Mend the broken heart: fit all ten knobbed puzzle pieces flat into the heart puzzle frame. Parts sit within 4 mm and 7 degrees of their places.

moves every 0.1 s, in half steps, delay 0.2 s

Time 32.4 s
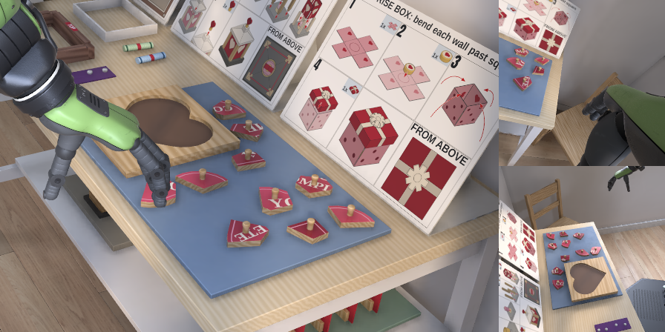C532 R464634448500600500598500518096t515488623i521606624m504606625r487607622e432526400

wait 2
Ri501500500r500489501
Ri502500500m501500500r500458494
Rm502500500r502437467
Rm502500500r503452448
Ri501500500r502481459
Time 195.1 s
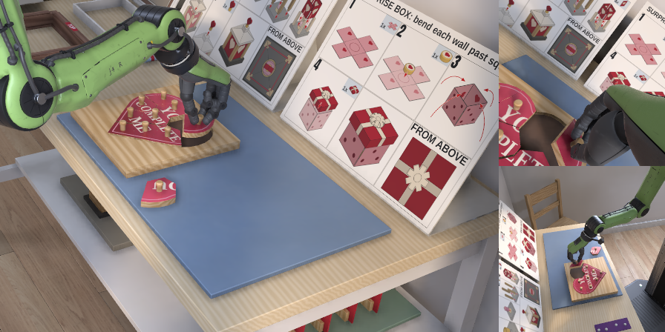C532 R490680572499600502580500559004t515536625i524556625m506555626r490541561e428631496

R497516500500498500500
R497508500500498500500
R494504501
R494504501500498500500
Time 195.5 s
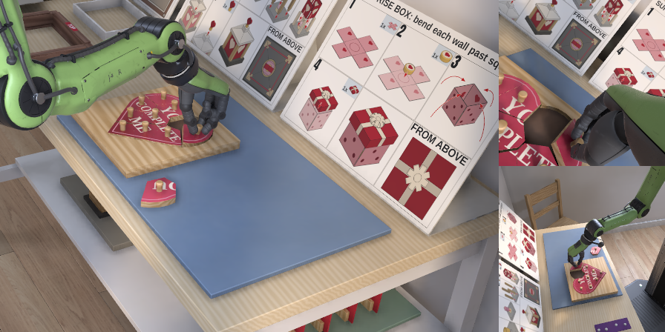C532 R489683572499600501579500561004t515536625i524556625m506554626r490541561e427631496

R496504502t500504498m500499498
hold
hold
hold
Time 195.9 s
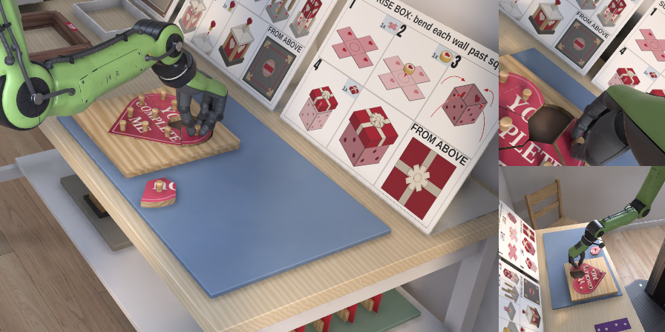C532 R488684572499600501579500562003t515537624i524556625m506554625r490541561e427631496

R500502500
R500504500
R500504500
hold
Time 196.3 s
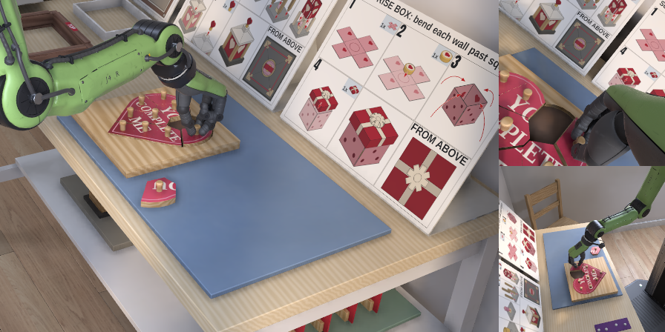C532 R488685572499600501579500562003t515537624i524556625m506554625r490541561e427631496

hold
hold
R500500497502504501500
R501500496505508503500
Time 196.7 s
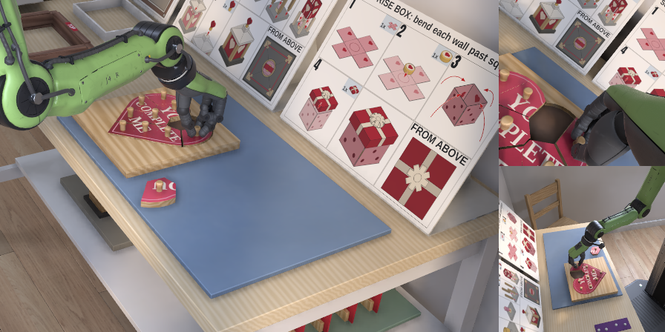C532 R488685572499600501579500562003t515537624i524556625m506554625r490541561e427631496

hold
Rt499503499m500499500
hold
hold
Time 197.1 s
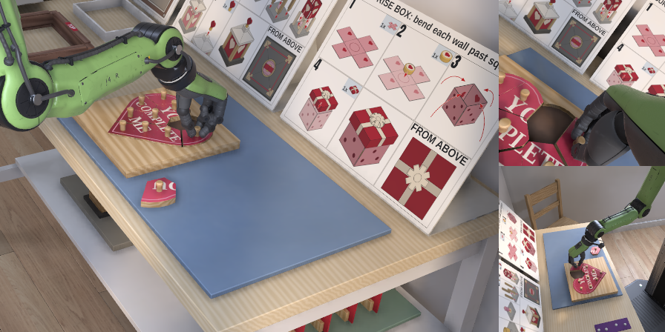C532 R488685572498600503581500559003t515537623i524556625m506554625r490541561e427631496

Rt500501500i500499500
Rt501500500i501500500m500500499
Rt500498500i500502500m500502500
Rt500497500i500503500m500503500
Rt500496500i500504500m500504500
Rt500495500i500505500m500508500r500500501
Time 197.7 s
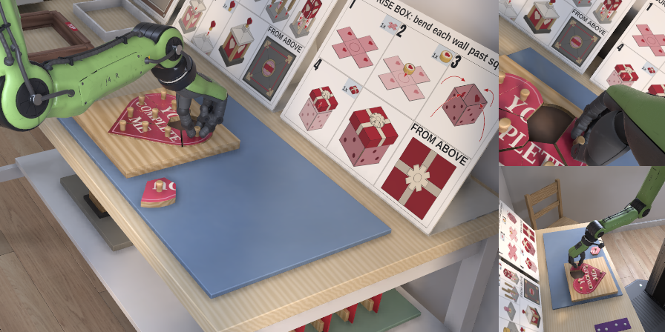C532 R488685572498600503581500559005t515536624i524558625m506555625r490541561e427631496

Rr500499503
Rt500497501i499503500r500499504
hold
Rr500500502
